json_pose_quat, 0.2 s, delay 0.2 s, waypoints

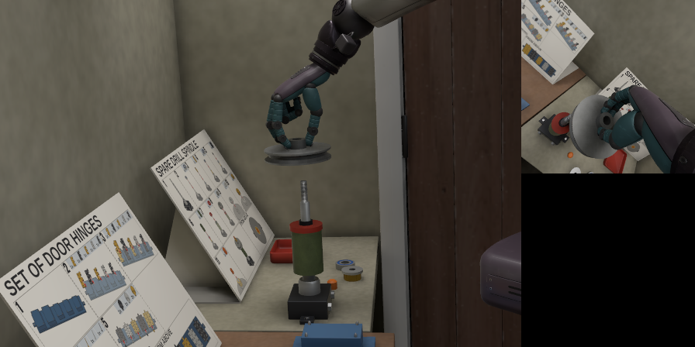R 540 156 304, 0 -1 -100, 60 80 -1, 23, tips 16 27 124, 25 65 125, 7 65 125, -10 42 56, -22 41 51. Base. Camera -562 1080 559, 78 -59 -21, -61 -79 -7
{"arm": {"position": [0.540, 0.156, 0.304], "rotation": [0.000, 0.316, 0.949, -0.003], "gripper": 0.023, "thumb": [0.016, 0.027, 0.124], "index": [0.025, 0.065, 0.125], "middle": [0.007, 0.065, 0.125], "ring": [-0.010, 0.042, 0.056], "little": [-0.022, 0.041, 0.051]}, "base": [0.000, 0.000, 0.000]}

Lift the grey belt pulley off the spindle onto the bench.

{"arm": {"position": [0.605, 0.117, 0.220], "rotation": [0.002, 0.321, 0.947, -0.001], "gripper": 0.008, "thumb": [0.020, 0.054, 0.114], "index": [0.022, 0.051, 0.120], "middle": [0.006, 0.052, 0.119], "ring": [-0.011, 0.042, 0.056], "little": [-0.021, 0.041, 0.052]}, "base": [0.000, -0.001, 0.000]}
